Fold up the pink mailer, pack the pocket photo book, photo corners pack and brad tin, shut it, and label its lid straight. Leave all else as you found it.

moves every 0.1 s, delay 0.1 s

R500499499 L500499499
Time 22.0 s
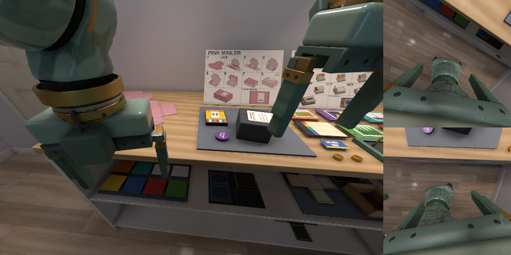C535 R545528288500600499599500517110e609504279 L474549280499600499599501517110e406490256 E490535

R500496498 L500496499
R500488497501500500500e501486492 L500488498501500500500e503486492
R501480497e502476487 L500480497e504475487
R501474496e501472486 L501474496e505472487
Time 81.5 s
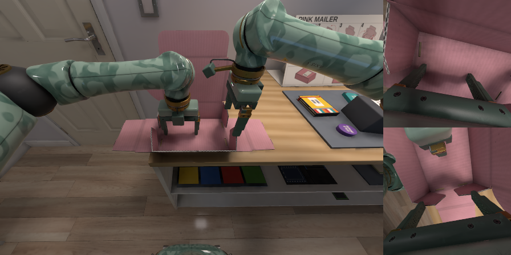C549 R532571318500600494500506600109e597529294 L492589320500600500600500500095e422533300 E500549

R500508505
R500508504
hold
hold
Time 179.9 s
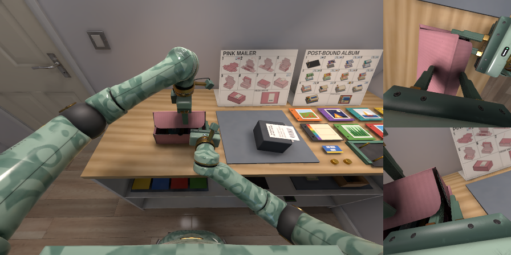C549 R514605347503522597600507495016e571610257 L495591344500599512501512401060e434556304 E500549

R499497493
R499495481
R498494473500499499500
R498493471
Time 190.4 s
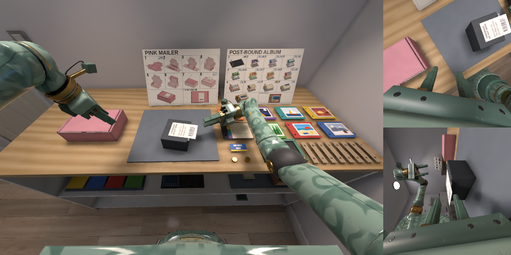C549 R514601343407513467504597525030e568585290 L430578328520594526574503432044e372551264 E500549

R486511496
R485508495
R486504494
R486502494
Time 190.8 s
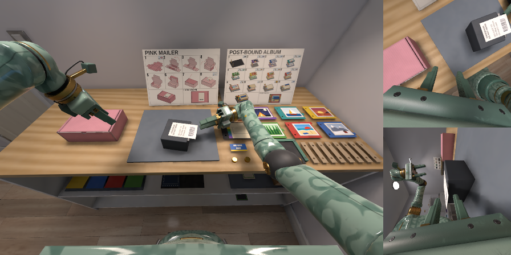C549 R508605341407513467504597525030e565588288 L430578328520594526574503432044e372551264 E500549

R487501495
R492500497
hold
hold
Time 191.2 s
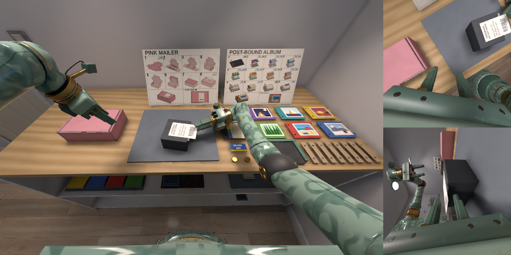C549 R504605340407513467504597525030e563589287 L430578328520594526574503432044e372551264 E500549

R500500499500500500470
hold
R500499500
hold
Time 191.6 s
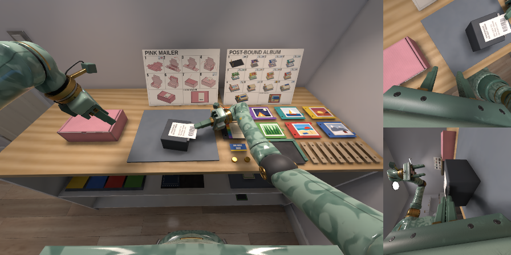C549 R504605340407512467504597525000e563589288 L430578328520594526574503432044e372552264 E500549

hold
hold
R501496500
R500489500
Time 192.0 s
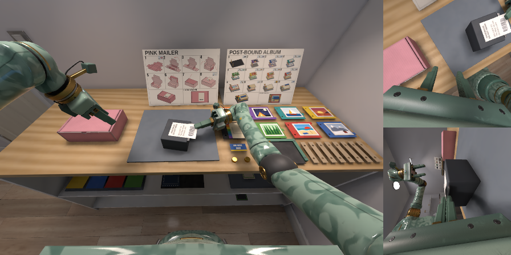C549 R504604340407512466504597525000e563589287 L430579328520594526574503432044e372551264 E500549

R500481500
R501475499
R501470499e502498501
R501468499e501497503
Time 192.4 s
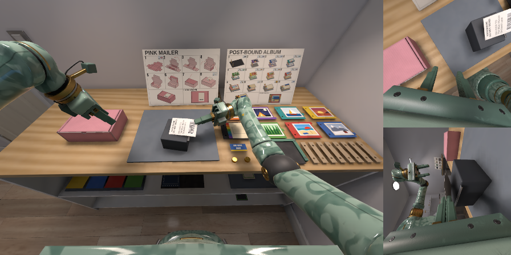C549 R504595340407513467505597525000e565589287 L430579328520594526574503432044e372551264 E500549

R500467499500499501500
R500469499
R501480500
hold
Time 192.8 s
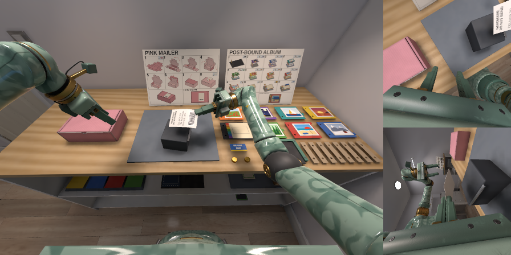C549 R504583340407513466504597526000e567587289 L430579328520594526574503432044e372552264 E500549

hold
hold
B500501500
B500507500
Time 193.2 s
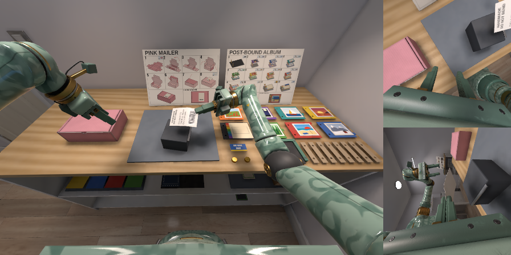C549 R504583340407513466504597525000e566587289 L430579328520594526574503432044e372552264 E500549

B500514500
B500522500
B501529500
B501535499
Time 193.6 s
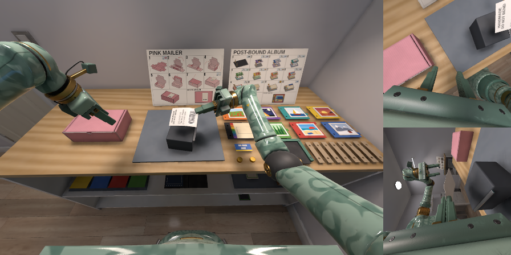C549 R504583340407513466504597525000e566587289 L430579328520594526574503432044e372552264 E500549

B501541499
B501547500
R498499499 B501551500
B501554499
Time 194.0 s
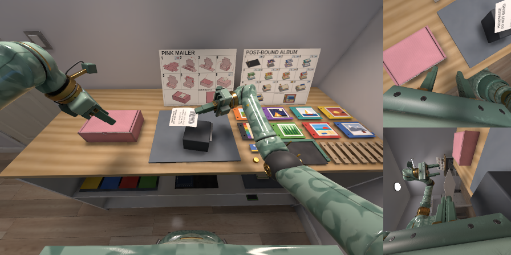C549 R504583340407513466504597525000e567587289 L430579328520594526574503432044e372552264 E500549

B501557499
B501559499
B501557500
B501558500
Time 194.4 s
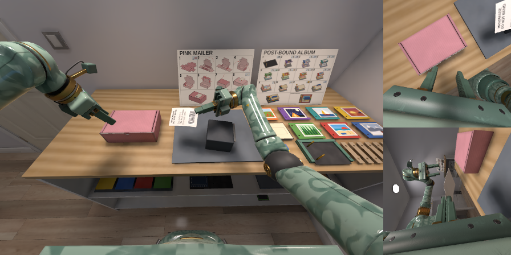C549 R504583340407513466504597525000e567587289 L430579328520594526574503432044e372552264 E500549

B501556499
B501552499
B501548500
B500544500
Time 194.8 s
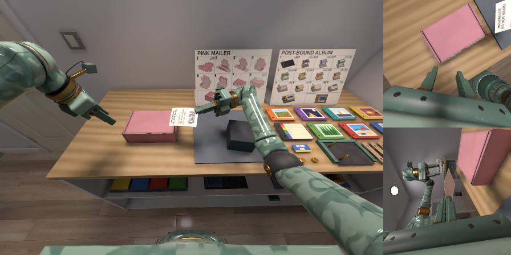C549 R504583340407513466504597525000e567587289 L430579328520594526574503432044e372552264 E500549

B500538500
B501532500
B501526500
B500518499
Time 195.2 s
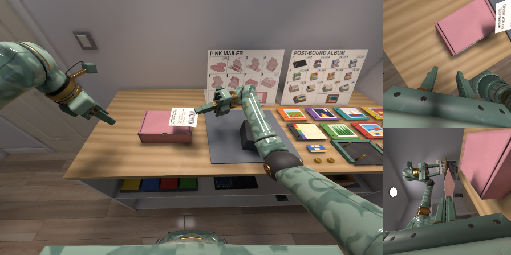C549 R504583340407513466504597525000e567587289 L430579328520594526573503432044e373552264 E500549

B500511499
hold
hold
hold
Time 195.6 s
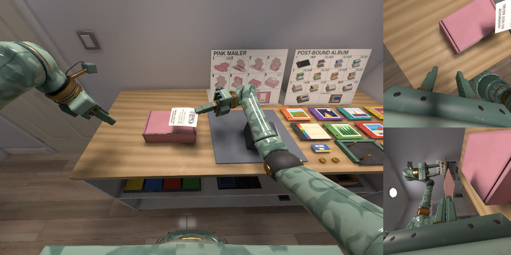C549 R504583340407513466504597525000e566587289 L430579328520594526574503432044e372552264 E500549

hold
hold
hold
hold
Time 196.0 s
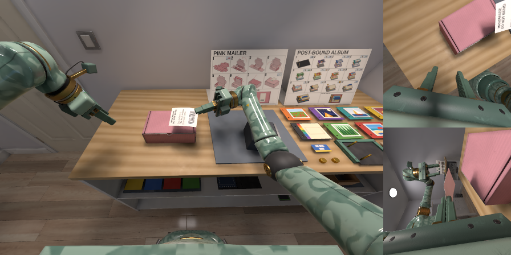C549 R504583340407513466504597525000e566587289 L430579328520594526574503432044e372552264 E500549

hold
Re513496502
Re523492503
Re525489504
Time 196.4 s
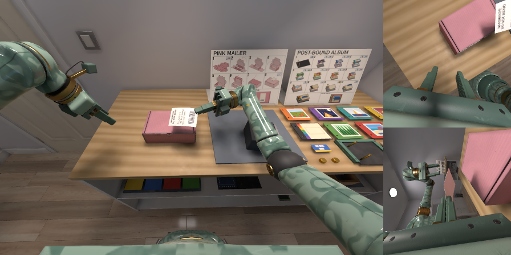C549 R504583340407513466504597525000e571586289 L430579328520594526573503432044e372552264 E500549

Re522488504
R500499500e521486505
Re520485505
Re519484505
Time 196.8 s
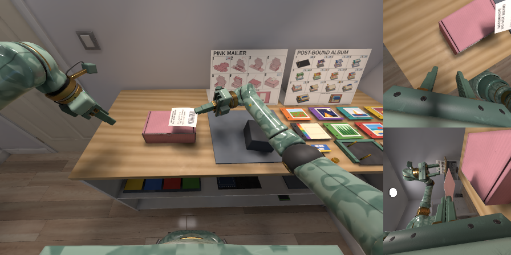C549 R504583340407513466504597525000e580580292 L430579328520594526574503432044e372552264 E500549

R501500500e516484505 L500499500500500500504
R495501501500509500500e516502493 L512502508498508503500
R488503502500522500500e518527473 L530506521496520508500
R485504503500530500500e520536463 L543507530494528511500
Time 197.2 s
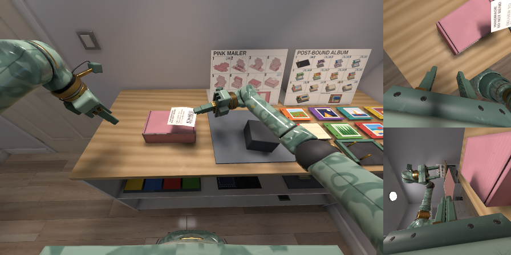C549 R501584340403513480508597524000e588581288 L436580332518596520563504422048e379553273 E500549

R486503504500533501500 L545507531494530511500
R486501503500532501500 L541507529495529511500
R488500501501528501500 L535506525496525510500
R490500501501525501500 L532506523496522508500
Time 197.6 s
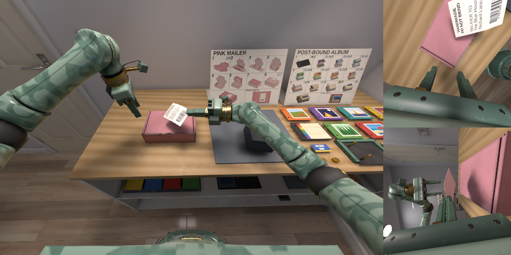C549 R494585341404514524518597518000e595590276 L453583345508600505525503403048e400552293 E500549

R491500499501521502500e499512486 L530508518497517506500
R490499498501519502500e479530477 L529511513499512505500
R490499499500520502500e459542468 L527514510499509504500
R491501501500523501500e441546458 L521512507499507503500
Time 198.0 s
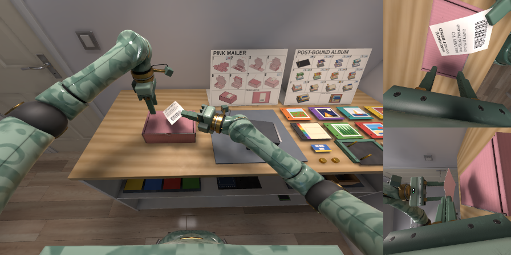C549 R490586341415512551522597513000e587600267 L465588351501600500504500400048e417553301 E500549

R492504502500528501500e419545445 L511506503
R493511502499532501500e408534436
R495519501499528501500 L499499499
R498515500499516500500
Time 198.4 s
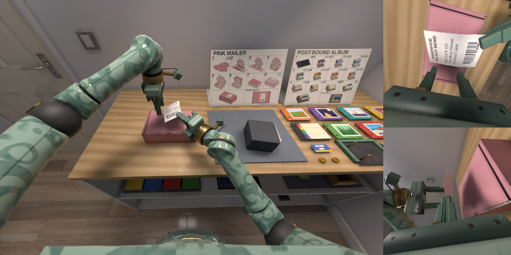C549 R486590342441511580524597504000e555614244 L468589352500600500501500400048e420553302 E500549

R501507500499506500500
hold
hold
hold
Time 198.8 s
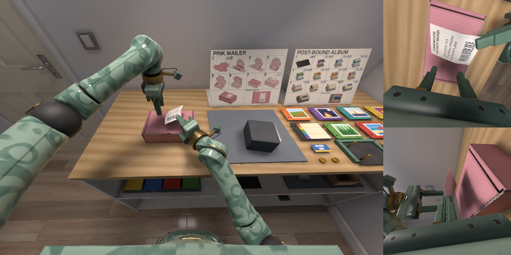C549 R486592342445512583524597502000e551614240 L468590352500600500502500400048e420553302 E500549

hold
hold
R500500500 L500499501
hold
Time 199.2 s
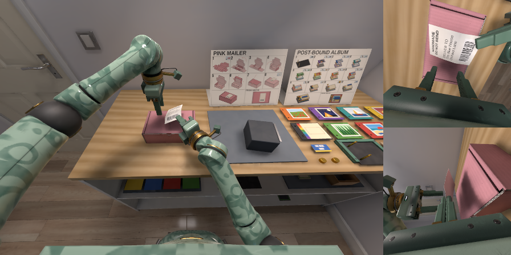C549 R486592342445512583524597502000e551614240 L468590352500600500502500400048e420553302 E500549

hold
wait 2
Re507500505
Re513500509
R499504499500502500500e507500503 L504504500
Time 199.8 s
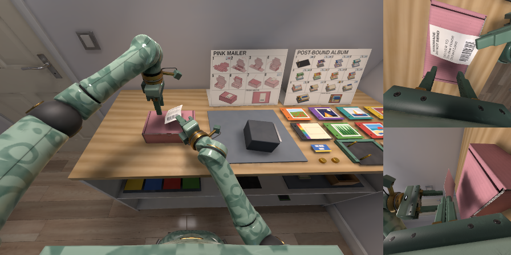C549 R486592342445512583524597502000e553614242 L468589353500600500502500400048e420553302 E500549

R498512498500505499500e495501492 L509511500
R497519498500505499500e491501487 L512517500
R498522499500503500500e497501490 L511520500
R500520500e501501493 L508522500
